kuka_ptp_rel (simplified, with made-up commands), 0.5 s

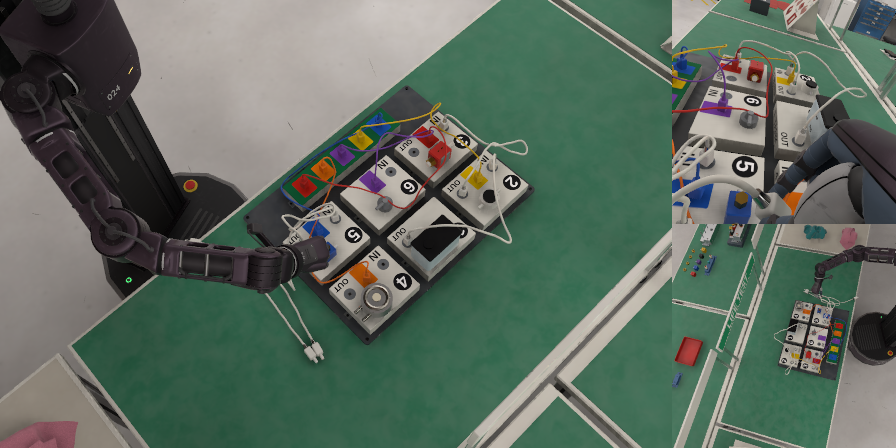R joints 74 32 -75 52 112 -64 -29, 604 -118 175, -27 26 -93, 69 72 0, 5, tips 11 26 105, 15 49 106, 5 38 53, -9 35 47, -18 35 43. Torso joints 735. Base. Camera 977 -586 1486, -24 37 -90, 89 45 -5

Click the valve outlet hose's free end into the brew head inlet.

PTP_REL {A1 0.04, A2 0.15, A3 -0.11, A4 0.60, A5 -0.17, A6 0.21, A7 0.45}
GRIP(0.0)
SET_thumb({thumb_x 1.1, thumb_y 1.2, thumb_z 0.0})
SET_base({forward 68.5, left -25.3, turn_left 12.00})
